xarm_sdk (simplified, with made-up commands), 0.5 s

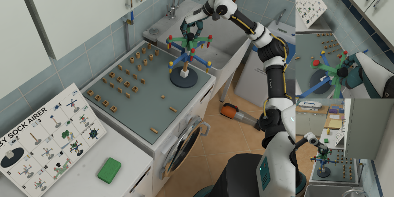R 386 -614 1162, 0 0 -100, 100 -6 0, 30, tips 14 23 124, 24 68 126, 6 68 126, -10 41 58, -22 41 52. Base. Camera 463 367 1901, 8 -61 -79, -99 -13 0
arm.set_servo_cartesian([385.6, -614.4, 1161.6, -179.8, 0.2, 86.5])
arm.set_gripper_position(269)
arm.move_thumb(14.0, 22.9, 124.1)
arm.move_index(24.3, 68.1, 125.9)
arm.move_middle(5.8, 68.5, 125.5)
arm.move_ring(-9.9, 41.3, 57.8)
arm.move_little(-22.0, 40.6, 52.0)
base.move(0.0, 0.0, 0.0)

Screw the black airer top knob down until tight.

arm.set_servo_cartesian([384.7, -615.2, 1161.6, -179.8, 0.0, 117.2])
arm.set_gripper_position(367)
arm.move_thumb(14.9, 18.6, 124.2)
arm.move_index(24.2, 75.3, 125.9)
arm.move_middle(5.8, 75.5, 125.0)
arm.move_ring(-9.8, 40.1, 64.6)
arm.move_little(-21.2, 38.5, 57.2)
base.move(0.0, -0.1, 0.0)
